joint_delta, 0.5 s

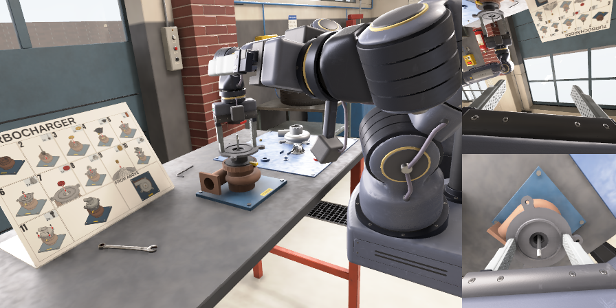R joints -14 63 49 69 125 -85 106, 481 99 131, 0 0 -100, -64 -77 0, 79. L joints 23 -40 -50 123 51 80 52, 213 386 351, 94 -34 -7, 35 90 27, 110. Torso joints 516. Base. Camera -55 775 394, 61 -73 -32, -78 -61 -10

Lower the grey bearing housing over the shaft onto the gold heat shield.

R502503498501498504500513 L500500499500500500499500 B500500500
